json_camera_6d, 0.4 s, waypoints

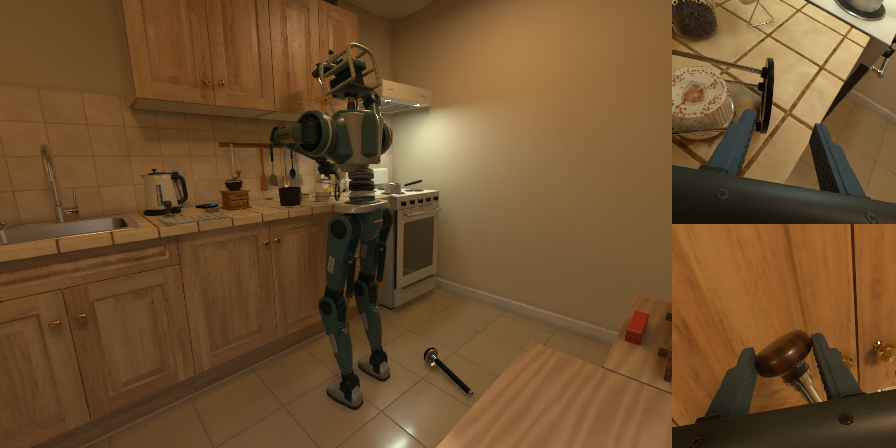R -114 -930 1847, -57 -7 82, 82 -13 56, 49. L -13 -289 1855, 37 42 83, 90 5 -43, 49. Base. Camera 1152, -3 -98 -20
{"right": {"position": [-0.114, -0.930, 1.847], "rotation": [-0.064, -0.989, -0.131, 0.820, -0.127, 0.558], "gripper": 0.049}, "left": {"position": [-0.013, -0.289, 1.855], "rotation": [0.224, -0.906, 0.358, 0.903, 0.055, -0.427], "gripper": 0.049}, "base": [0.000, 0.000, 0.000]}

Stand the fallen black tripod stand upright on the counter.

{"right": {"position": [-0.113, -0.931, 1.847], "rotation": [-0.065, -0.989, -0.134, 0.820, -0.129, 0.558], "gripper": 0.039}, "left": {"position": [-0.012, -0.256, 1.884], "rotation": [0.143, -0.911, 0.386, 0.956, 0.027, -0.291], "gripper": 0.049}, "base": [0.000, 0.000, 0.000]}
